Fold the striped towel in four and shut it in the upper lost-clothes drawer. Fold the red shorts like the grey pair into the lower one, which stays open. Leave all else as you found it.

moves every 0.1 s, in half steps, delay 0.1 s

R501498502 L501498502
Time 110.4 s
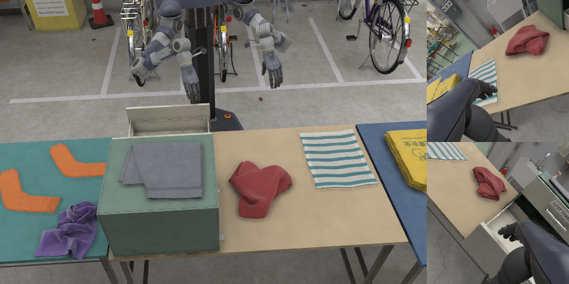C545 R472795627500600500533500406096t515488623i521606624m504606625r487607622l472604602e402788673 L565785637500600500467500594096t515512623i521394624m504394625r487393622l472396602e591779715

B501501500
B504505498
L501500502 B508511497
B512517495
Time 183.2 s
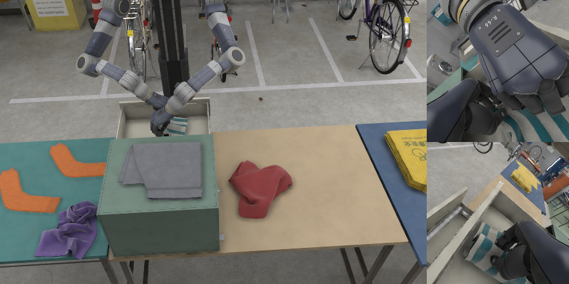C545 R440782569501600499600499506004t516541622i520561626m503559625r487554622l472554609e356743615 L440782544500600500600500506000t522453621i523437626m504446624r487448621l472445609e517731601

R473516501 L473516499
R473516501 L473514499
R473514501e489500511 L473514501
R471514500e486498510 L471514502
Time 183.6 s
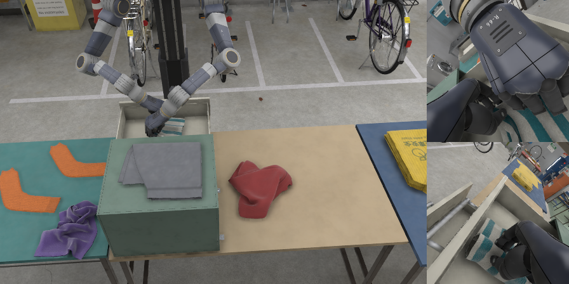C545 R434786569501600499600500506004t516541622i520561626m503559625r487554622l472554609e354745619 L434786544500600500600500506000t522453621i523437626m504446624r487448621l472445609e512732599

R471514500 L471514502
R471514500 L471512500
R471512502 L471512500
R473512501 L473512501
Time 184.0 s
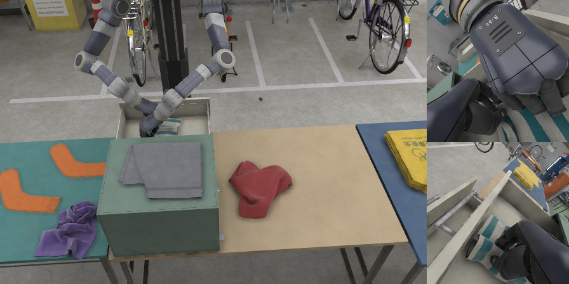C545 R426790568501600499600500506004t516541622i520561626m503559625r487554622l472554609e351746623 L427790543500600500600500506000t522453621i523437626m504446624r487448621l472445609e504732598

R477510500 L478510502
R484508500 L484506500
R488504503 L490504501
R494502502 L495502504
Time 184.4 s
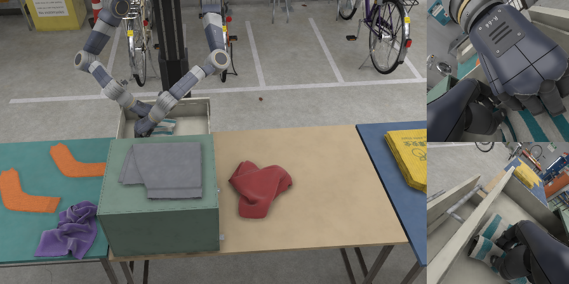C545 R422792568501600499600499506004t516541622i520561626m503559625r487554622l472554609e351746625 L422792543500600500600500506000t522453621i523437626m504446624r487448621l472445609e501731597

hold
Ll500501500
hold
hold
Lt499468480
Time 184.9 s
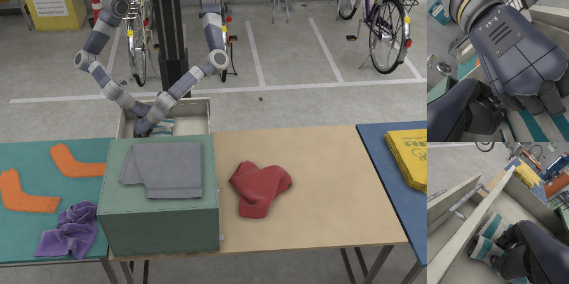C545 R421792568500600499600500506004t516541622i520561626m503559625r487554622l472554609e350746626 L421792543500600500600500506000t522453621i523437626m504446624r487448621l472446609e500731597

L502500501
R503500503 L505500503i496529488m501509496
Lt499468479i496530487r500501500
Lm500510495
Lm500510495
hold
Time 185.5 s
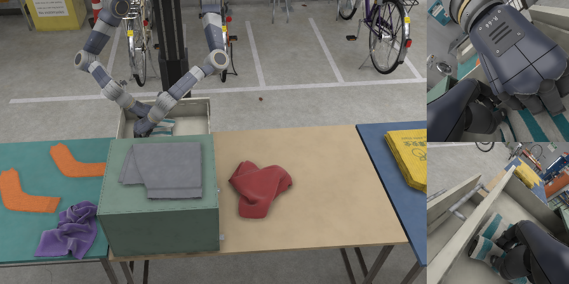C545 R421793568500600499600500506004t516541622i520561626m503559625r487554622l472554609e350746626 L422792543500600500600500506000t523453621i523436627m504446624r487448621l472446609e500732597

Ll500501500
Rt505537478 L502500501
Rt504532483i499475490m502489495r500499500l500502500 Lt498473484i497527489m501507497r500499500l500499500
Rt501514494i500487495m502495498r500503500l500506500 Lt495492496i497516495m500499500r500494500l500494500
Rt499495501i499498499m501501500r500507499l500508500 Lt494511502i500505498m500492501r500491500l502493500
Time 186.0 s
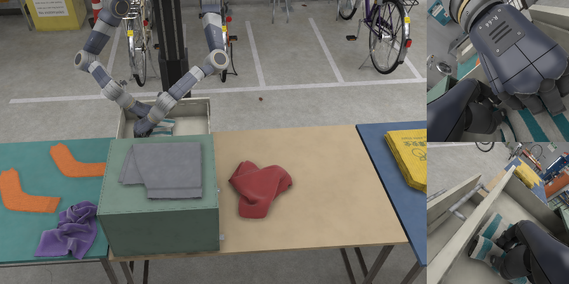C545 R421793568500600499600500506004t516541622i522561626m503560625r487555622l472554609e350746626 L422792543500600500600500506000t521452621i521436627m504447624r487448621l472447609e500732597

Rt497491502i497501499m500502500r501506499l499508500 L502500501501500502500t493516503i503502499m500490502r500490500l500492500
Rt497490502i498500499r501505499l500505500 Lt491518504i502502499m500490502l500493500
Rt498493501i499500499m500501499l500503500 Lt493514502m500494501r500497500
Rr500501500 L501498504t496510501m500499500
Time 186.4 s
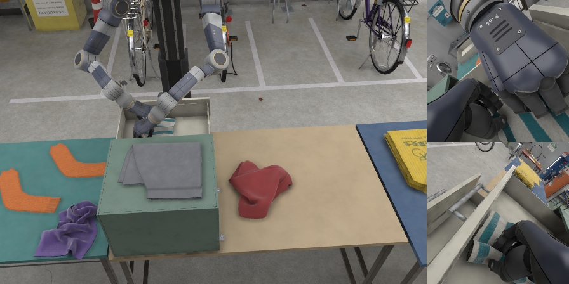C545 R421793568500600499600500506015t515532625i521562626m504562626r488562622l472563609e350746626 L422793543500600500600500506012t516465624i521439625m504439625r487438621l472438609e500732598

Rt500497500i500501500m500501500r500501500l500501500 Lt497507500i500499500r500499500l500498500
Ri500504500m500504500r500503500l500504500 L501498504t499507500i500496500m500498500r500497500l500496500
R501498502t501500500r500502500l500503500 L501496502m500498500l500497500
R499496502t501497500i500508500m500508500r500505500l500506500 L499496502t501507500i500494500m500495500r500494500l500495500
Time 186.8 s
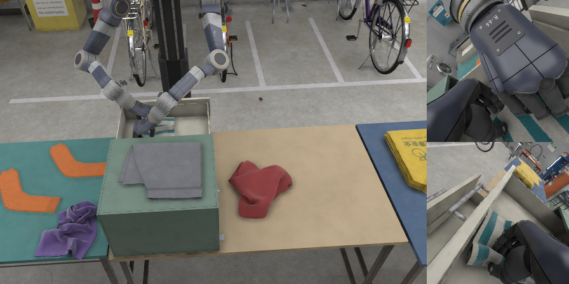C545 R421793568500600499600500506021t514528625i521563625m504563625r488564621l472565609e351746626 L422793543500600500600500506023t512475624i521438625m504437625r487437621l472434609e500732598

R496494501t501500500i500505500m500505500r500502500l500502500 L497494503t501504500i500497500m500497500r500497500l500497500
R496494501t500495499i500508499m500506500r500506500l500506500 L497492503t501506500i500494500m500494500r500494500l500494500
R497492503t500498499i500501500m500500501r500502500l500502500 L497490503t502499500i500497500m500497500r500497500l500497500
R497488503t500493499i500504500m500504500r500507500l500507500 L497488503t502500500i500494500m500494500r500494500l500494500
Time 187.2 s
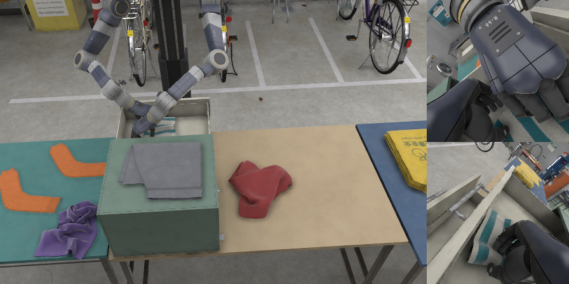C545 R420792568500600499600500506029t515526625i521570625m504570625r488568621l472570609e350746626 L421792543500600500600500506034t513481624i521432625m504432625r487431621l472429609e500731597

R499484502t500495500m500503500 L499484502
R499480502 L499478502
R499474502 L501474502e506484490
R501470502 L501470504
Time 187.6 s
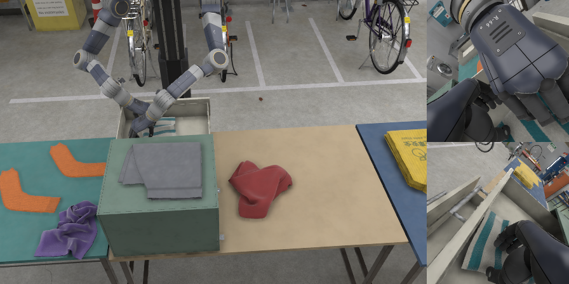C545 R420789568500600499600500506039t515520624i521574625m504574625r488574621l473577610e349745626 L420788543500600500600500506039t515481624i521426625m504426625r487426621l472424609e500730597

R502466501 L503466503
R503468503 L501468504
R503474503 L502472501
R501484504 L502482501
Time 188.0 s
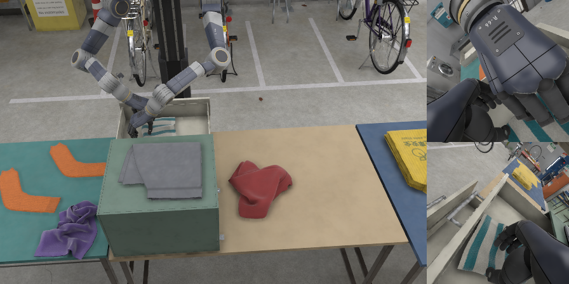C545 R419782568500600499600500506040t515520624i521574625m504574625r488575621l473577610e348743624 L420782543500600500600500506040t515481624i521426625m504426625r487425621l472423609e502728595

hold
R501498502
hold
hold
Re512508499
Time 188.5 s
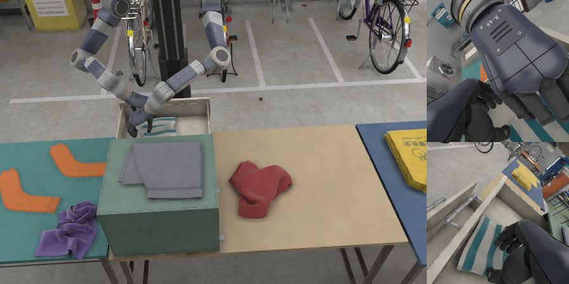C545 R419780568500600499600500506040t515520624i521574625m504574625r488575621l473577610e348743623 L420780543500600500600500506040t515481624i521426625m504426625r487425621l472423609e502727595

R502498501e531528508
Re547540514
Re554540514
Re553536512
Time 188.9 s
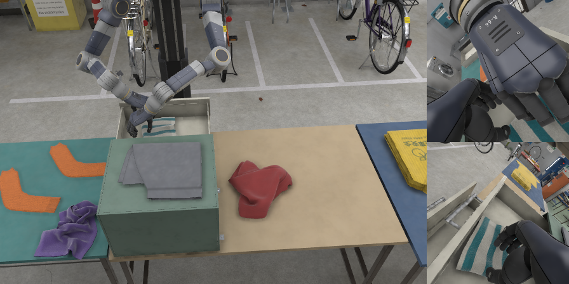C545 R419780568501600499600499506040t515520624i521574625m504574625r488575621l473577610e353748626 L420780543500600500600500506040t515481624i521426625m504426625r487425621l472423609e502727595

R503500503e551530511
Re550524509
Re548520507
Re545518504
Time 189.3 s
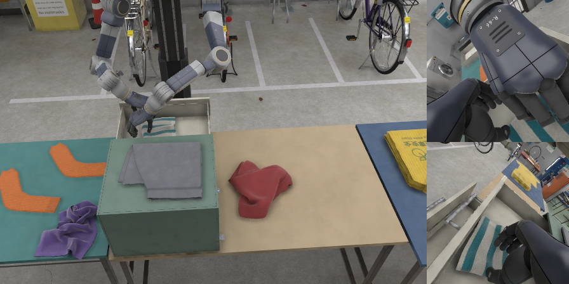C545 R420780568501600499600499506040t515520624i521574625m504574625r488575621l473577610e365755629 L420780543500600500600500506040t515481624i521426625m504426625r487425621l472423609e502727595

Re544516502
Re542512503
Re540508501
Re537508500
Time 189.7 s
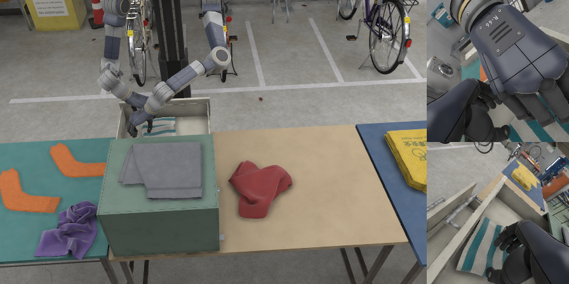C545 R420780568501600499600499506040t515520624i521574625m504574625r488575621l473577610e375759630 L420780543500600500600500506040t515481624i521426625m504426625r487425621l472423609e502727595

Re535506499
Re533504499 L501498504
Re533502499
Re532502497
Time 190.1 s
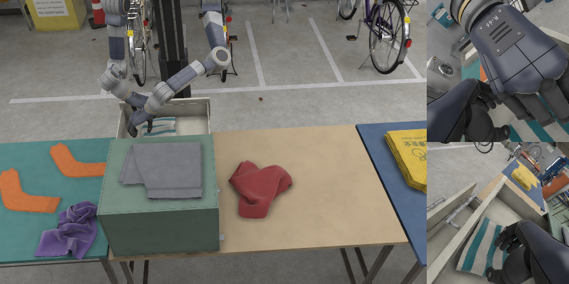C545 R420780568501600499600500506040t515520624i521574625m504574625r488575621l473577610e383761631 L420780543500600500600500506040t515481624i521426625m504426625r487425621l472423609e502727595

R497490503500502500500 L504498505
R493472504500506500500 L508496508
R489456505500510500500 L515494510
R488446508502512499500 L522492513
